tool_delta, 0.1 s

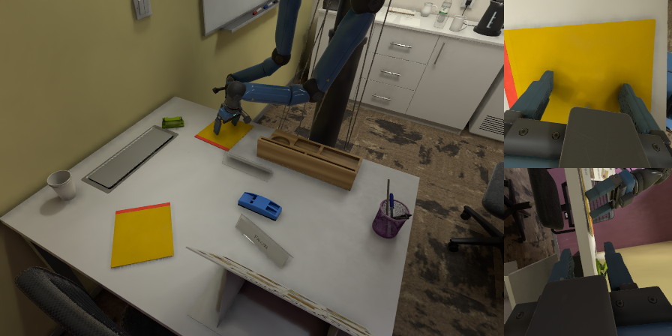R -94 827 1375, -6 0 -100, 0 -100 0, 45. L -92 807 1126, -24 94 24, 72 0 69, 94. Base. Camera 1144, 2 68 73, 100 -3 0

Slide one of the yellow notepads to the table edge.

R500500500500500500500 L501511508493499519501 B500500500
